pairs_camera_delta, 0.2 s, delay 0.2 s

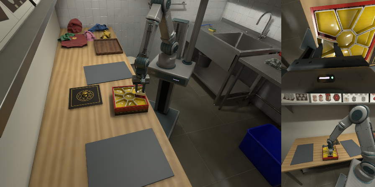R -6 -18 1101, -7 77 64, -98 8 -20, 37. Base. Camera 802, 6 -76 -64

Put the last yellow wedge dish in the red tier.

position x=-1 y=+13 z=+9 rotation rx=+0.5 ry=-0.1 rz=+0.1 grip=+5 | base forward=+0 left=+0 turn_left=+0.0
